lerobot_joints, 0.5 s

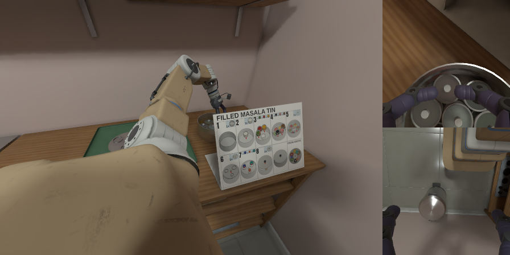R joints 116 34 -90 138 -84 24 105, 273 -212 125, 0 0 -100, 0 100 0, 126, tips 0 -74 146, 0 74 147. L joints -46 116 4 49 -28 65 149, 401 645 104, 37 -34 -87, -68 -73 0, 20, tips 0 18 129, 0 -18 129. Torso joints 475. Base. Head 75 35. Camera 46 87 501, 22 78 -58, 96 -27 0
{"right_j1.pos": 116.2, "right_j2.pos": 34.2, "right_j3.pos": -90.4, "right_j4.pos": 137.7, "right_j5.pos": -83.6, "right_j6.pos": 23.5, "right_j7.pos": 104.8, "right_grip.pos": 100, "right_thumb_x.pos": 0.0, "right_thumb_y.pos": -74.4, "right_thumb_z.pos": 146.1, "right_index_x.pos": 0.0, "right_index_y.pos": 73.6, "right_index_z.pos": 146.7, "left_j1.pos": -45.6, "left_j2.pos": 116.3, "left_j3.pos": 3.8, "left_j4.pos": 48.8, "left_j5.pos": -27.9, "left_j6.pos": 65.4, "left_j7.pos": 148.5, "left_grip.pos": 15, "left_thumb_x.pos": 0.0, "left_thumb_y.pos": 18.2, "left_thumb_z.pos": 128.9, "left_index_x.pos": 0.0, "left_index_y.pos": -17.9, "left_index_z.pos": 128.9, "t1.pos": 475.0, "forward.pos": 0.0, "left.pos": 0.0, "turn_left.pos": 0.0, "pan.pos": 74.6, "tilt.pos": 35.4}

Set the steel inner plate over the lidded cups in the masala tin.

{"right_j1.pos": 116.2, "right_j2.pos": 34.2, "right_j3.pos": -90.4, "right_j4.pos": 137.7, "right_j5.pos": -83.6, "right_j6.pos": 23.6, "right_j7.pos": 104.9, "right_grip.pos": 100, "right_thumb_x.pos": 0.0, "right_thumb_y.pos": -74.4, "right_thumb_z.pos": 146.1, "right_index_x.pos": 0.0, "right_index_y.pos": 73.6, "right_index_z.pos": 146.8, "left_j1.pos": -43.1, "left_j2.pos": 117.9, "left_j3.pos": 2.1, "left_j4.pos": 47.7, "left_j5.pos": -30.4, "left_j6.pos": 68.0, "left_j7.pos": 147.6, "left_grip.pos": 20, "left_thumb_x.pos": 0.0, "left_thumb_y.pos": 21.5, "left_thumb_z.pos": 130.9, "left_index_x.pos": 0.0, "left_index_y.pos": -20.9, "left_index_z.pos": 131.9, "t1.pos": 474.7, "forward.pos": 0.0, "left.pos": 0.0, "turn_left.pos": 0.0, "pan.pos": 74.4, "tilt.pos": 35.5}
